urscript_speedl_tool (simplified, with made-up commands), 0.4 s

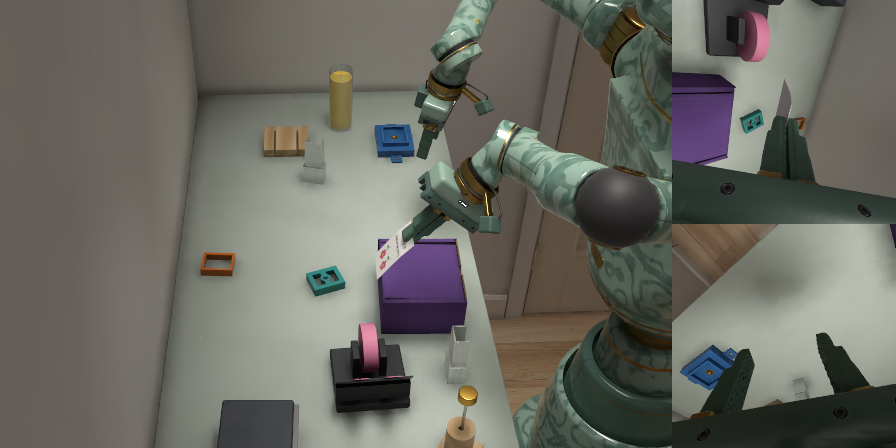R 182 1008 1411, -16 99 5, -36 -1 -93, 62. L 121 917 1039, -65 76 -1, -76 -65 -1, 0. Base. Camera 1170, 0 65 76, 100 0 0

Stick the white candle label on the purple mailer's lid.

right: speedl(in_tool([0.000, 0.000, 0.000, 0.00, 0.00, 0.00]), a=5)
right: rq_move(110)
left: speedl(in_tool([-0.182, -0.150, 0.028, 0.00, 0.01, 0.00]), a=5)
left: rq_move(255)
set_base([0.000, 0.000, 0.000])
